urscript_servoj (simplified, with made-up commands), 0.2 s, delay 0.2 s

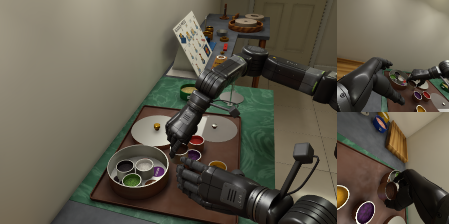R joints 103 40 -89 98 80 -60 3, 568 -107 118, 20 -16 -97, 58 81 -1, 34, tips 15 14 124, 15 80 125, 6 45 64, -10 43 57, -22 41 52. L joints 51 36 -10 120 68 -71 61, 501 121 260, 13 -85 -50, -97 0 -24, 96, tips 15 12 123, 21 -106 124, 4 -106 125, -13 -107 122, -28 -104 102. Torso joints 224. Camera 565 547 676, 4 -84 -54, -100 -5 -1
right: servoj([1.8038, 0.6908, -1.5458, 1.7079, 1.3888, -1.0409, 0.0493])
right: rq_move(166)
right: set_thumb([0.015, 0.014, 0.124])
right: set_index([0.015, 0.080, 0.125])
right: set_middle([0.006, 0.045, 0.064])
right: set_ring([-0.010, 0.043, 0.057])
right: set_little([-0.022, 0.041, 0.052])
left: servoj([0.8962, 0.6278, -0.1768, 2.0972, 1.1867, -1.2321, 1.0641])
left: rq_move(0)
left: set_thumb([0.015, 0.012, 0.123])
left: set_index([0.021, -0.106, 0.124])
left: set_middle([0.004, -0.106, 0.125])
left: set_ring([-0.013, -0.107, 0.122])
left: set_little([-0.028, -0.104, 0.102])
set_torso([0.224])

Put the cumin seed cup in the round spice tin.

right: servoj([1.7548, 0.4528, -1.5179, 1.3016, 1.5092, -0.9915, -0.2639])
right: rq_move(205)
right: set_thumb([0.017, 0.035, 0.121])
right: set_index([0.017, 0.058, 0.122])
right: set_middle([0.006, 0.044, 0.063])
right: set_ring([-0.011, 0.043, 0.057])
right: set_little([-0.022, 0.041, 0.051])
left: servoj([0.8966, 0.6282, -0.1757, 2.0985, 1.1877, -1.2325, 1.0649])
